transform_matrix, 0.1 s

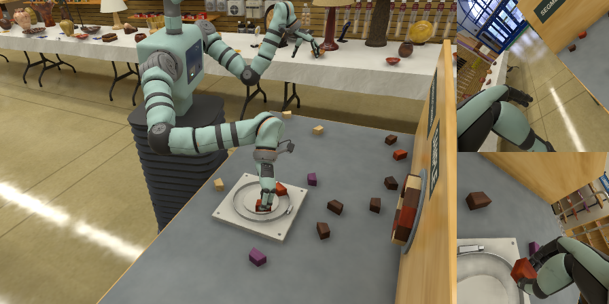R 451 -555 78, -20 -5 -98, 26 -96 0, 20, tips 14 23 104, 17 55 105, 3 56 105. L 520 209 238, 0 0 -100, -100 0 0, 81, tips 13 10 103, 18 -89 104, 3 -90 105. Base. Camera 551 -1176 676, -24 79 -56, 97 24 -8
right matrix: 0.942 0.265 -0.205 0.451 0.259 -0.964 -0.054 -0.555 -0.212 -0.002 -0.977 0.078; gripper: 0.020; thumb: 0.014 0.023 0.104; index: 0.017 0.055 0.105; middle: 0.003 0.056 0.105
left matrix: 0.000 -1.000 -0.003 0.520 -1.000 0.000 0.002 0.209 -0.002 0.003 -1.000 0.238; gripper: 0.081; thumb: 0.013 0.010 0.103; index: 0.018 -0.089 0.104; middle: 0.003 -0.090 0.105
base: 0.000 0.000 0.000

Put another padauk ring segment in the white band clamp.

right matrix: 0.943 0.264 -0.201 0.451 0.259 -0.964 -0.054 -0.555 -0.209 -0.001 -0.978 0.077; gripper: 0.005; thumb: 0.016 0.043 0.098; index: 0.017 0.042 0.100; middle: 0.004 0.050 0.103
left matrix: 0.000 -1.000 -0.003 0.520 -1.000 0.000 0.003 0.209 -0.003 0.003 -1.000 0.238
